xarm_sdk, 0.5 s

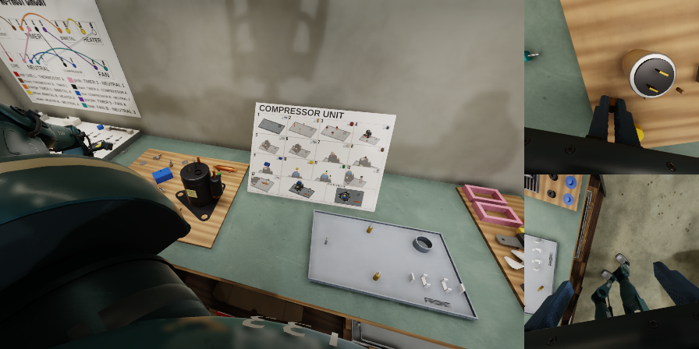R 368 -331 281, -1 0 -100, -57 -82 0, 110. L 136 795 28, 0 0 -100, 5 -100 0, 9. Base. Head 41 41. Camera 93 54 553, 57 49 -66, 65 -76 0
right.set_servo_cartesian([368.2, -330.9, 280.7, 179.9, 0.3, -34.6])
right.set_gripper_position(850)
left.set_servo_cartesian([136.1, 794.5, 27.5, -179.9, 0.1, 2.9])
left.set_gripper_position(72)
base.move(0.0, 0.0, 0.0)
head.move(40.5, 41.3)

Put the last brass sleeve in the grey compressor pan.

right.set_servo_cartesian([368.1, -330.6, 280.8, 179.8, 0.3, -34.6])
left.set_servo_cartesian([140.0, 782.7, 74.8, -180.0, 0.1, 2.8])
left.set_gripper_position(0)
base.move(-0.2, 0.1, 0.0)
